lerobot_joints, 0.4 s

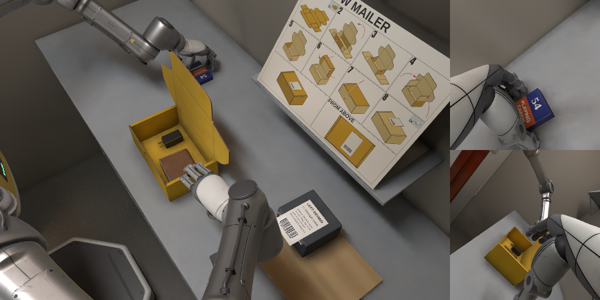R joints 55 90 -70 120 156 -42 -99, 458 -258 974, 12 42 -90, -12 91 41, 104, tips 8 -16 130, 25 118 131, 7 119 132, -11 120 128. L joints 69 50 -103 84 33 -35 88, 756 250 810, 1 -1 -100, -100 3 -1, 81, tips 11 -2 134, 25 -100 135, 6 -100 135, -11 -100 131. Torso joints 754. Base. Camera 258 -652 1772, 32 49 -81, 82 -57 -2
{"right_j1.pos": 54.9, "right_j2.pos": 90.1, "right_j3.pos": -70.5, "right_j4.pos": 119.9, "right_j5.pos": 155.8, "right_j6.pos": -41.8, "right_j7.pos": -99.0, "right_grip.pos": 100, "right_thumb_x.pos": 8.0, "right_thumb_y.pos": -16.4, "right_thumb_z.pos": 129.6, "right_index_x.pos": 25.0, "right_index_y.pos": 118.4, "right_index_z.pos": 131.3, "right_middle_x.pos": 6.8, "right_middle_y.pos": 118.7, "right_middle_z.pos": 131.9, "right_ring_x.pos": -11.0, "right_ring_y.pos": 119.6, "right_ring_z.pos": 128.0, "left_j1.pos": 68.9, "left_j2.pos": 50.0, "left_j3.pos": -102.8, "left_j4.pos": 83.8, "left_j5.pos": 33.3, "left_j6.pos": -35.1, "left_j7.pos": 88.2, "left_grip.pos": 78, "left_thumb_x.pos": 10.7, "left_thumb_y.pos": -2.3, "left_thumb_z.pos": 134.1, "left_index_x.pos": 24.8, "left_index_y.pos": -99.6, "left_index_z.pos": 135.3, "left_middle_x.pos": 6.2, "left_middle_y.pos": -99.6, "left_middle_z.pos": 135.2, "left_ring_x.pos": -11.2, "left_ring_y.pos": -100.4, "left_ring_z.pos": 131.1, "t1.pos": 753.7, "forward.pos": 0.0, "left.pos": 0.0, "turn_left.pos": 0.0}

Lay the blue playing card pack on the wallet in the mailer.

{"right_j1.pos": 54.9, "right_j2.pos": 90.2, "right_j3.pos": -70.5, "right_j4.pos": 119.9, "right_j5.pos": 155.8, "right_j6.pos": -41.8, "right_j7.pos": -99.0, "right_grip.pos": 100, "right_thumb_x.pos": 7.7, "right_thumb_y.pos": -16.6, "right_thumb_z.pos": 129.4, "right_index_x.pos": 25.0, "right_index_y.pos": 118.4, "right_index_z.pos": 131.3, "right_middle_x.pos": 6.8, "right_middle_y.pos": 117.9, "right_middle_z.pos": 132.3, "right_ring_x.pos": -11.0, "right_ring_y.pos": 119.0, "right_ring_z.pos": 127.8, "left_j1.pos": 68.9, "left_j2.pos": 50.0, "left_j3.pos": -102.8, "left_j4.pos": 83.8, "left_j5.pos": 33.4, "left_j6.pos": -35.1, "left_j7.pos": 88.2, "left_grip.pos": 65, "left_thumb_x.pos": 11.7, "left_thumb_y.pos": -10.0, "left_thumb_z.pos": 134.1, "left_index_x.pos": 24.7, "left_index_y.pos": -90.7, "left_index_z.pos": 135.3, "left_middle_x.pos": 6.2, "left_middle_y.pos": -90.7, "left_middle_z.pos": 135.2, "left_ring_x.pos": -11.2, "left_ring_y.pos": -91.0, "left_ring_z.pos": 131.1, "t1.pos": 753.7, "forward.pos": 0.2, "left.pos": 0.0, "turn_left.pos": 0.0}
